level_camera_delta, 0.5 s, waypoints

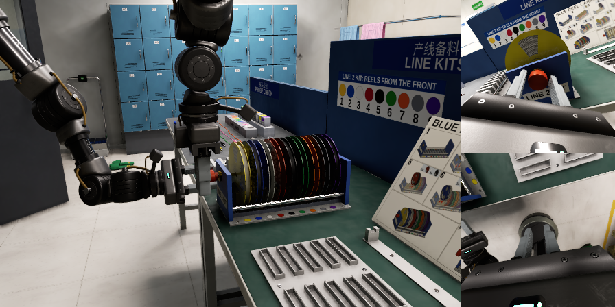R -58 236 609, -1 100 0, 24 0 -97, 24. L -62 313 867, 97 0 25, 21 54 -82, 45. Base. Camera 413, -1 28 96, 100 3 0

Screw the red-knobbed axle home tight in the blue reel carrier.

R500500500 L499500500374500468500 B500500500
